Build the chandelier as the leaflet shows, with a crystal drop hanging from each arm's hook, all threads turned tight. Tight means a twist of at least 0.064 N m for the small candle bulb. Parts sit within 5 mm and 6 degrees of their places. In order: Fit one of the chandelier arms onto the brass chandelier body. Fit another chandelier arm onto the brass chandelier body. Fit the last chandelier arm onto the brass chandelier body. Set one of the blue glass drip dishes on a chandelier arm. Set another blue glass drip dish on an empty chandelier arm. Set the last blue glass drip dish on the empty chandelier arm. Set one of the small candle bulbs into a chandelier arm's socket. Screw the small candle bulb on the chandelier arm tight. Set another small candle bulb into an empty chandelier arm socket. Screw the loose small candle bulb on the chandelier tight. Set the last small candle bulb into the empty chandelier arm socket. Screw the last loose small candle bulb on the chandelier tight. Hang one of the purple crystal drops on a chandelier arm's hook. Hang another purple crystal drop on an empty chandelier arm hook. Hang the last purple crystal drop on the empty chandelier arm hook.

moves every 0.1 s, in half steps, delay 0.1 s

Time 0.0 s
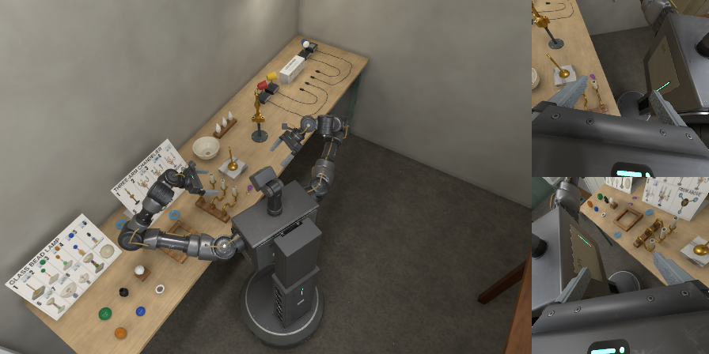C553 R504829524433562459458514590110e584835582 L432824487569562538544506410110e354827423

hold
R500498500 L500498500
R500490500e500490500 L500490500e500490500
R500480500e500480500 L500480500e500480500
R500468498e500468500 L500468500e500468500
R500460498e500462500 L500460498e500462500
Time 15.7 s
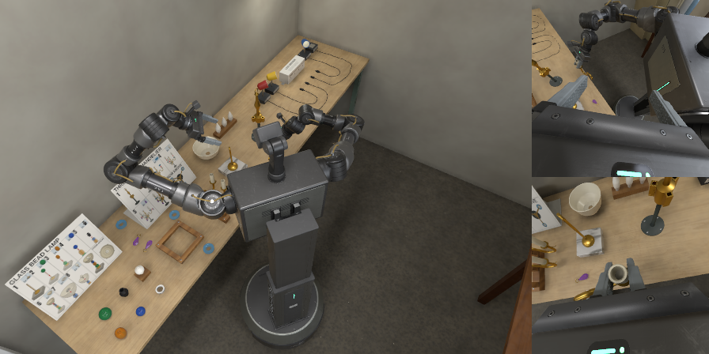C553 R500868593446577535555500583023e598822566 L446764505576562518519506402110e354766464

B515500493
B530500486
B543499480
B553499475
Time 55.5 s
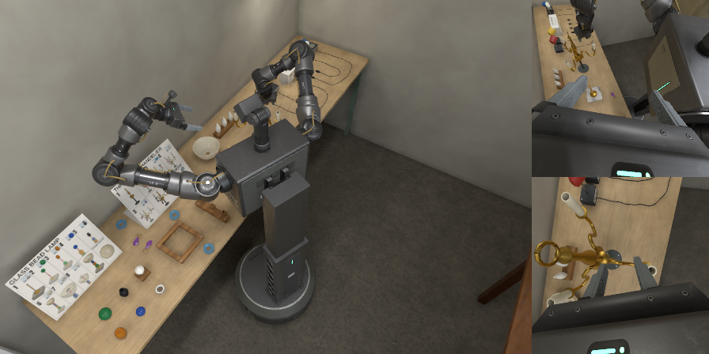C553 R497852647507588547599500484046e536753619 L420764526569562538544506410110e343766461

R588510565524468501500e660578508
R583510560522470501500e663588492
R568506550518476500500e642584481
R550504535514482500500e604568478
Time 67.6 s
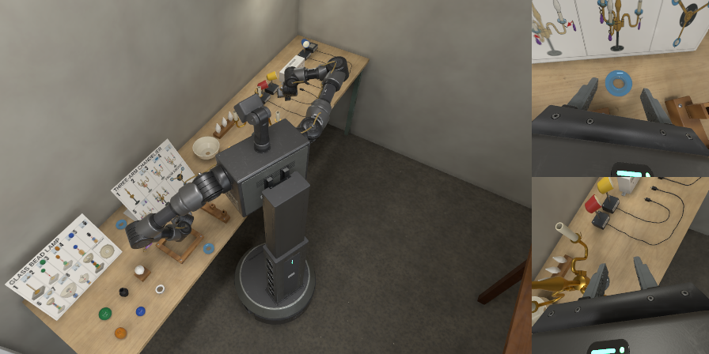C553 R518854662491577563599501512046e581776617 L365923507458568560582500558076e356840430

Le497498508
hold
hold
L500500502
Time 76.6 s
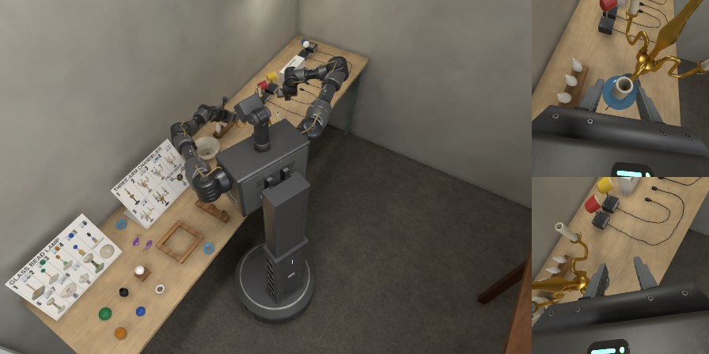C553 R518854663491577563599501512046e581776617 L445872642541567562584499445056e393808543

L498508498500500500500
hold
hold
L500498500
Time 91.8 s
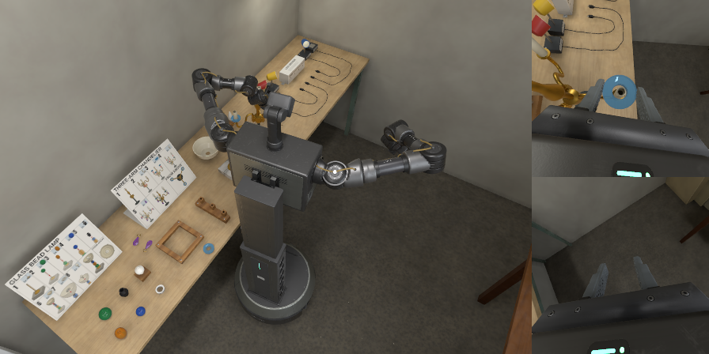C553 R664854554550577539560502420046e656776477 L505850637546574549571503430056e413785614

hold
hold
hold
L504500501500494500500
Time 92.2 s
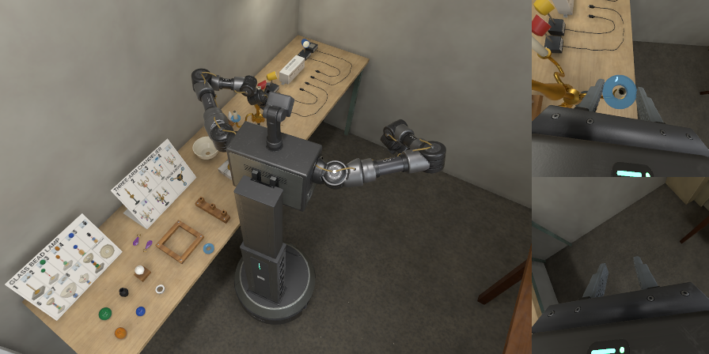C553 R664854554550577539560501420046e656776477 L504850637546574549571503430056e413786614

L506498501500486500500
L510498501502482500500
L512498500502480500500
L512502500502480500500
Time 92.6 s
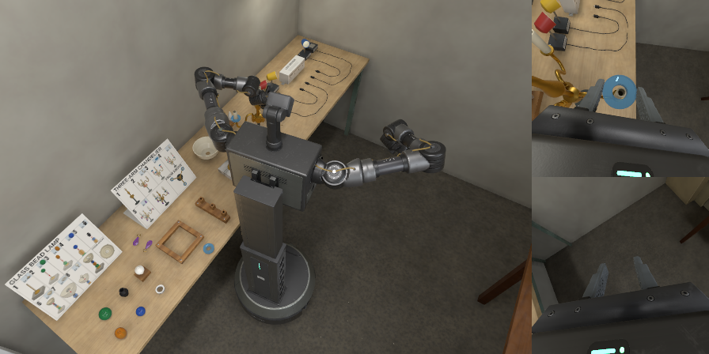C553 R664854554550577539560501420046e656776477 L505850637542574553576503435056e418784616

L510504499502482500500
L506512499500486500500
L504520501500490500500
L500526500500494500500
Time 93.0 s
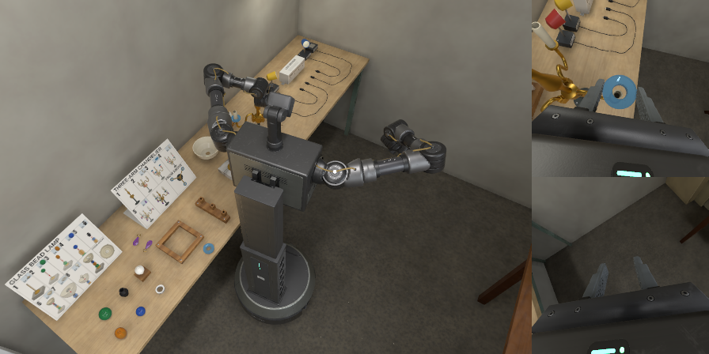C553 R664854554550577539560501420046e656776477 L508851637535573558584503445056e428782618

L498524500
L498520500
L500512500
L500508500
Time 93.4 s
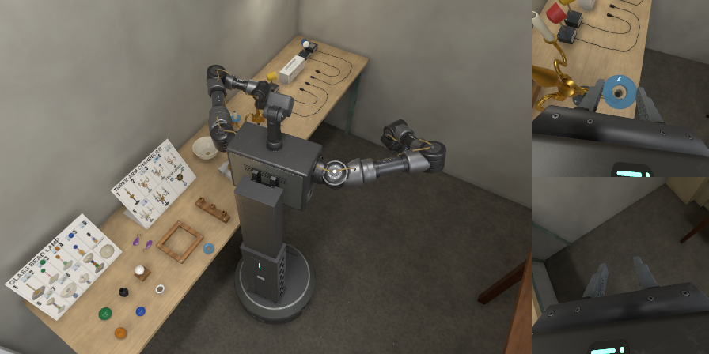C553 R664854554550577539560501420046e656776477 L508856637534573559585503447056e430785618

hold
hold
hold
L500500500
L500506500
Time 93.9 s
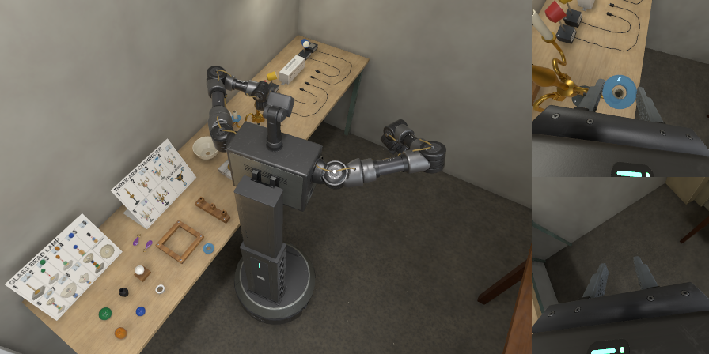C553 R664854554550577539560501420046e656776477 L508857637534573559585503447056e430786619

L500510500
L500510500502500498500
L500508500
L500510500
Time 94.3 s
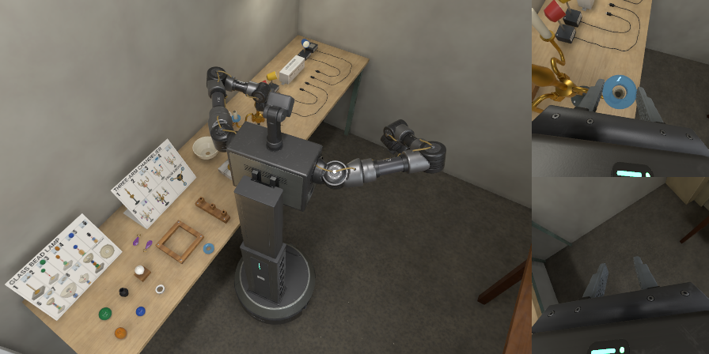C553 R664854554550577539560501420046e656776477 L508858637534573560585503447056e430787619

L500512500
L500512500
L500512500
L500512500
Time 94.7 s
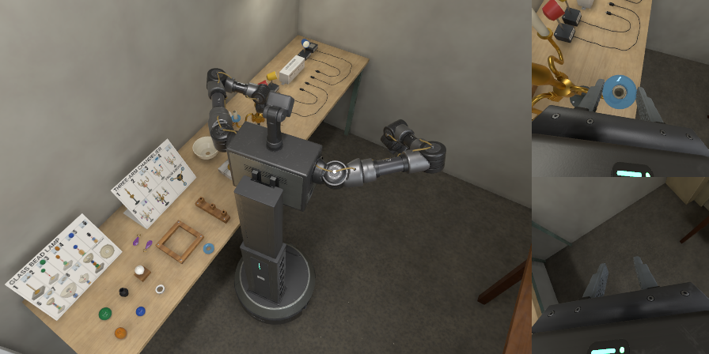C553 R664854554550577539560501420046e656776477 L508861637534572560585503447056e430789619

L498508500
hold
hold
hold
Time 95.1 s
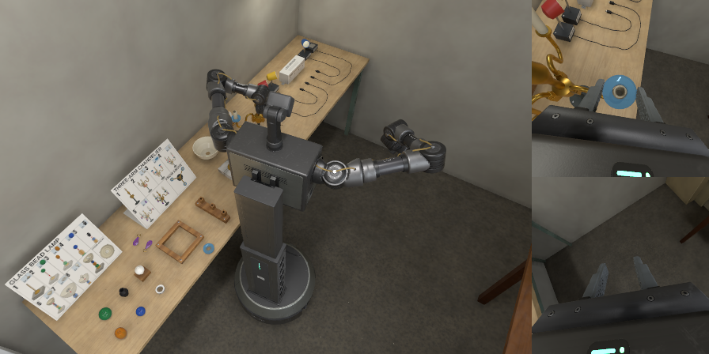C553 R664854554550577539560501420046e656776477 L508862637534572560585503447056e430791619

L500514500
L500532500
L500548500e498530500
L500552500498500500500e494538497
L500546500e492536497
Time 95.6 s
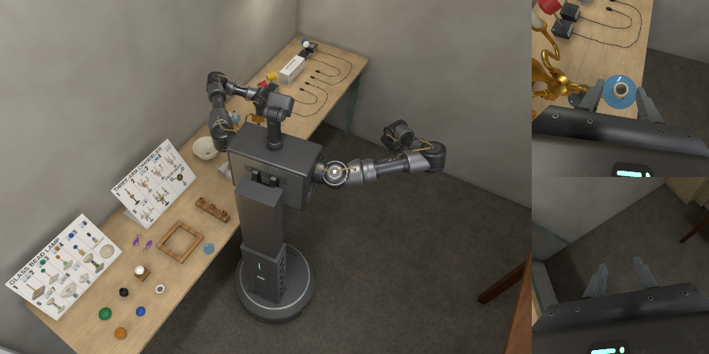C553 R664854554550577539560501420046e656776477 L508868637534573560585503447056e429795619

L498536500500500500520e492530497
L500518500
L500508498
hold
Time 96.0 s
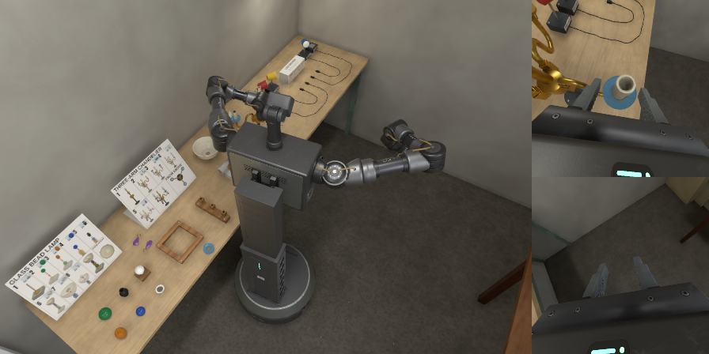C553 R664854554550577539560501420046e656776477 L508875638534573560585503448076e428801618

hold
hold
L491482489
L485464474498500500500
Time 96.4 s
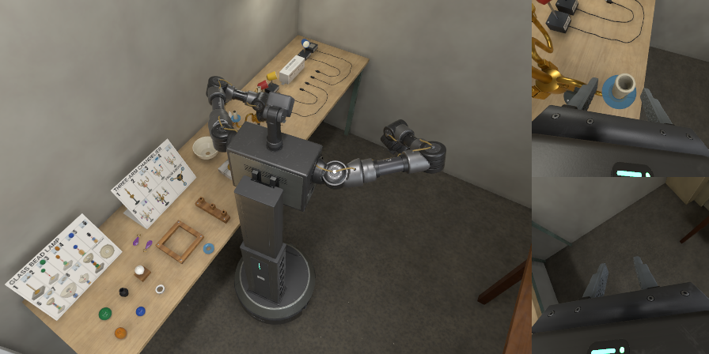C553 R664854554550577539560501420046e656776477 L508875637534573559585503447076e428801618

L479452461496496499500
L476454454494492499500
L474472454488484498500e540436503
Re500500500 L472492456480476495500e548432505
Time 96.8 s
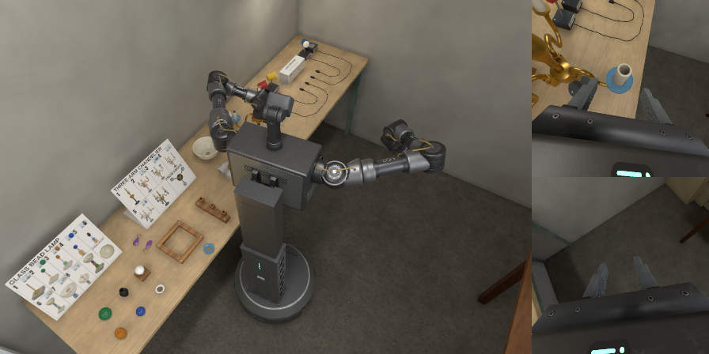C553 R664854554550577539560501420046e656776477 L503866629533574558587500450076e430793619

L471508458476470495500e552434501
L471516460474468496500e543450498
L475512460474468496500e531466498
L473516458472468496500e510492499
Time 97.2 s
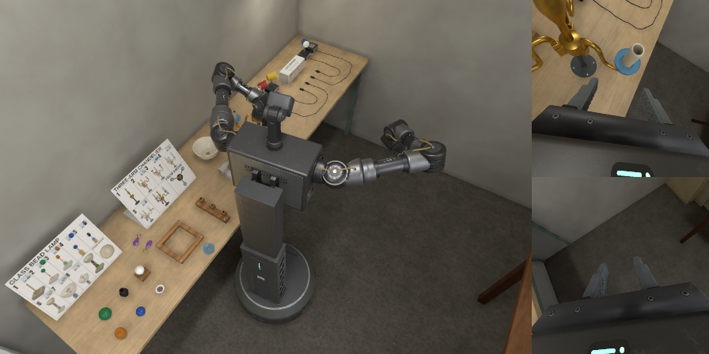C553 R664854554550577539560501420046e656776477 L498868621525582552595491469076e439781619

L475516460472468496500e502502500
L475516460473468494500
L477514461475468494500
L477514461475468494500
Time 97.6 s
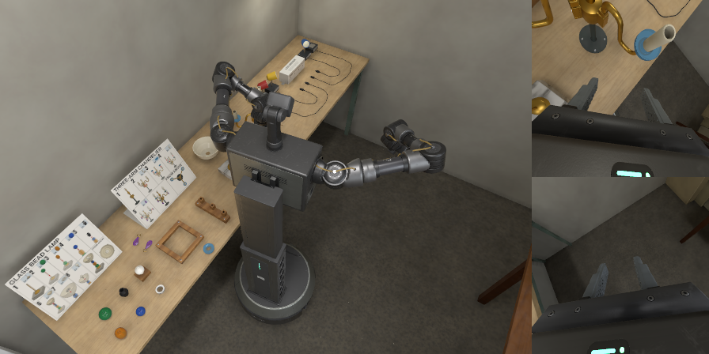C553 R664854554550577539560501420046e656776477 L493871613518590540598483494076e440780619

L479514461474468496500
L479514459474468496500
L479514459473468494500
L479514461473468494500
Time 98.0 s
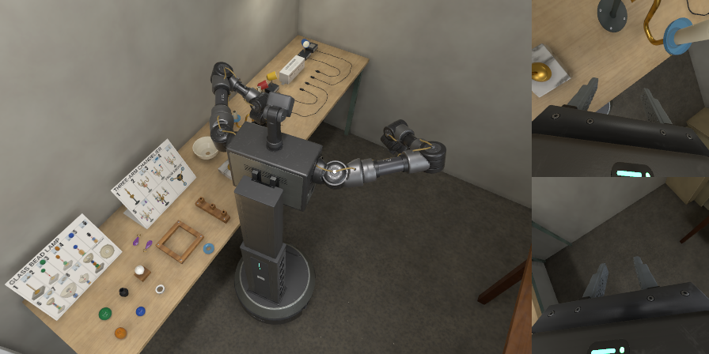C553 R664854554550577539560501420046e656776477 L488874604513596525596482522076e436781619

L479514461475468494500
L479514459475470494500
L480514457475470494500
L480516457475468494500
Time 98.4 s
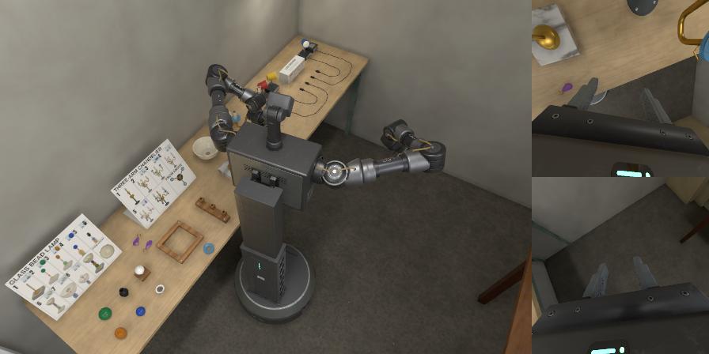C553 R664854554550577539560501420046e656776477 L485877597513598512589483543076e431783618

L478516457475466494500
L476518456475468494500e453522490
L476520454475468494500e451522487
L474522452475468494500e449528487
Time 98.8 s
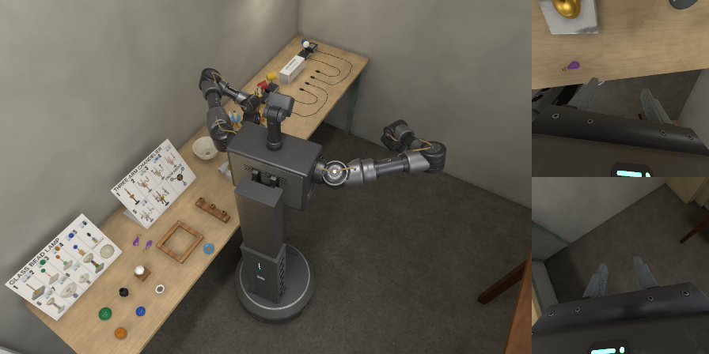C553 R664854554550577539560501420046e656776477 L480881587515599496574491566076e420789616

L475524450477466493500e442534484
L473526448477466493500
L469532445476466495500
L469532445476466495500
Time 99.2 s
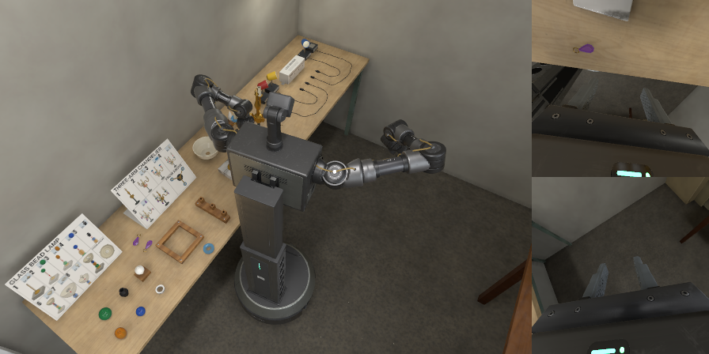C553 R664854554550577539560501420046e656776477 L475885578521597486559499581076e411794614

L467538445478466495500
L464544441478466495500
L460548438480466495500
L458552436480464495500
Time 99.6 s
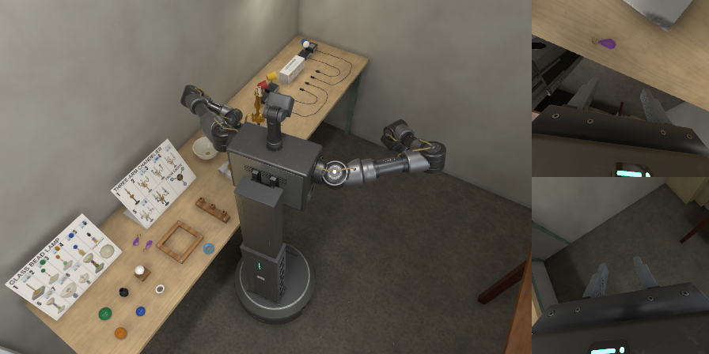C553 R664854554550577539560501420046e656776477 L468893566528593477538511592076e398804606

L457550433480464499500
L457546432479464503500
L457538430479466505500e456520456
L459532434479468507500
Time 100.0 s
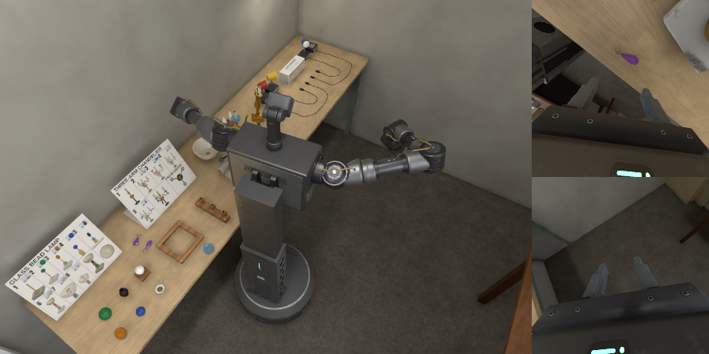C553 R664854554550577539560501420046e656776477 L459903553534590472514524596076e384812595

L473518458485480506500
L488506482
hold
hold
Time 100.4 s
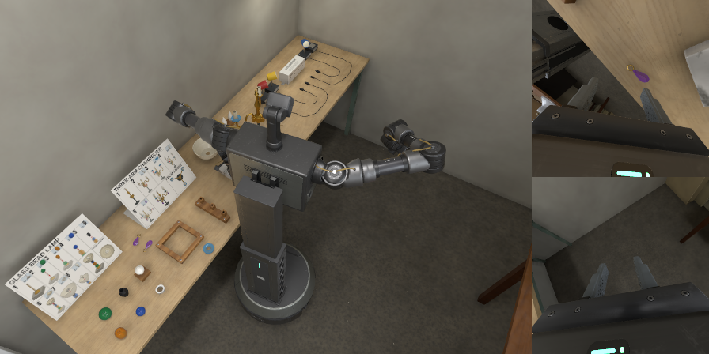C553 R664854554550577539560501420046e656776477 L455906546535588469501533594076e380814590

hold
hold
L484506472491490505500e486510482
L467512445480478511500e478516469
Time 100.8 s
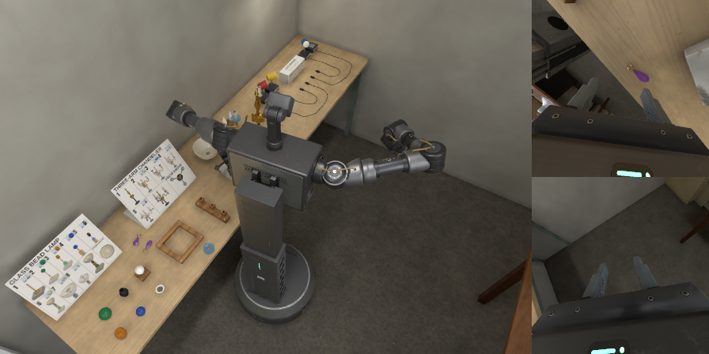C553 R664854554550577539560501420046e656776477 L455906545535588469501533594076e380814590

L457514430474472517500e478514471
L461508432474474517500e485508480
L463502432473476519500
L465498435473476521500
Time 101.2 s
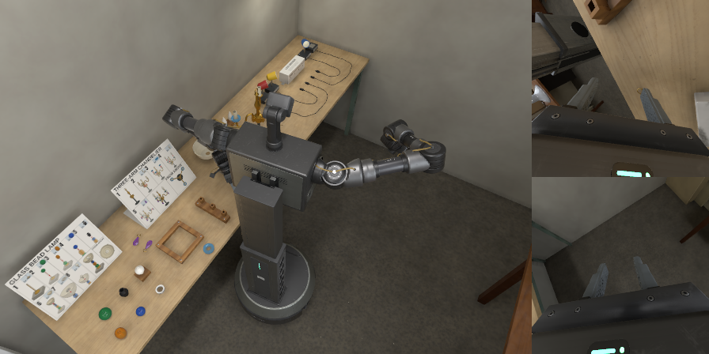C553 R664854554550577539560501420046e656776477 L447909532532586459480548586076e376817585

L465496435473478521500e490510483
L465494435473478521500
L465494435471478522500
L465492435471478522500
